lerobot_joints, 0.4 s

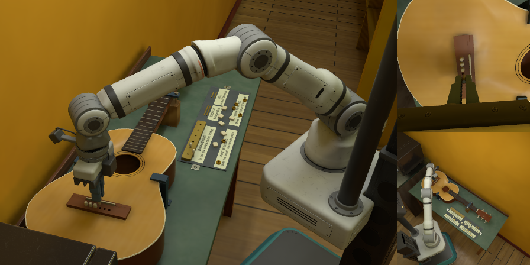R joints -68 48 60 0 72 40, 323 635 153, 0 0 -100, 47 -88 0, 6. Torso joints 429. Base. Camera -342 1083 940, 51 -61 -61, -74 -67 5
{"j1.pos": -67.5, "j2.pos": 48.2, "j3.pos": 59.5, "j4.pos": 0.0, "j5.pos": 72.4, "j6.pos": 39.6, "grip.pos": 5, "t1.pos": 429.1, "forward.pos": 0.0, "left.pos": 0.0, "turn_left.pos": 0.0}

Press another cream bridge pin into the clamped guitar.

{"j1.pos": -67.7, "j2.pos": 49.3, "j3.pos": 60.4, "j4.pos": 0.0, "j5.pos": 70.4, "j6.pos": 39.7, "grip.pos": 0, "t1.pos": 429.1, "forward.pos": 0.3, "left.pos": 0.0, "turn_left.pos": 0.0}
